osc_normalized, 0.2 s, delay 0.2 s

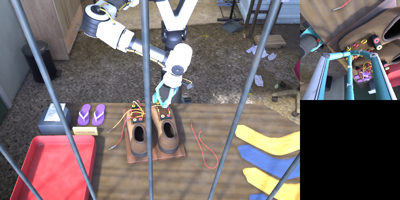R 454 -139 911, -3 -23 -97, 44 -88 19, 1, tips 0 -5 199, 8 5 199, -6 2 199. Base. Camera 1298 -304 1835, -69 8 -72, 14 99 -2

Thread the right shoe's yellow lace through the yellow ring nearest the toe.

[0.002, 0.010, -0.018, 0.238, -0.018, 0.081, 1.00, 0.000, 0.000, 0.000, 0.000, 0.000, 0.000, 0.000, 0.000, 0.000, 0.000, 0.000, 0.000]
